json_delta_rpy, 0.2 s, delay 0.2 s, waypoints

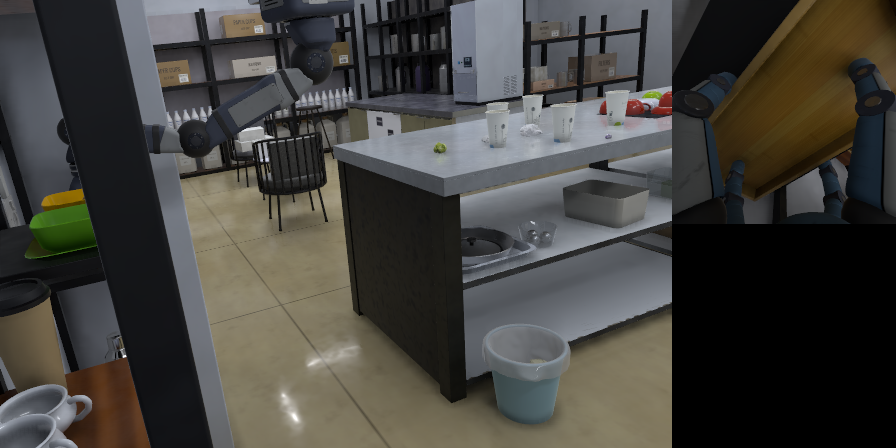R 196 536 909, 0 0 -100, -97 23 0, 132, tips 0 -74 147, 92 0 144, 0 74 147, -92 0 144. Base. Camera -1134 737 1260, 79 -53 -31, -58 -81 -11

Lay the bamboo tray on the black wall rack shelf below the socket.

{"arm": {"position": {"x": 3.3, "y": 11.6, "z": -13.8}, "rotation": {"roll": 0.1, "pitch": 0.0, "yaw": 0.1}, "grip": 0.79, "thumb": {"thumb_x": 0.0, "thumb_y": 26.4, "thumb_z": 1.0}, "index": {"index_x": -2.7, "index_y": 0.0, "index_z": 1.2}, "middle": {"middle_x": 0.0, "middle_y": -39.6, "middle_z": -1.0}, "ring": {"ring_x": 2.7, "ring_y": 0.0, "ring_z": 1.2}}, "base": {"forward": -0.1, "left": -0.4, "turn_left": 0.0}}
